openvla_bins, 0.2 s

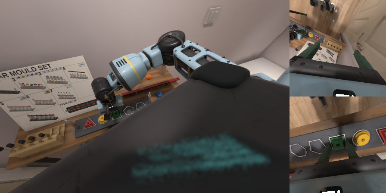R -164 91 553, 0 57 82, -93 31 -22, 46. L -396 98 39, 0 57 82, -81 48 -33, 110. Base. Head -36 55. Camera 546, 0 -57 -82

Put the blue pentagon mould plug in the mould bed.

137 111 113 128 128 128 107 128 128 128 128 128 128 255 128 128 128 128 128
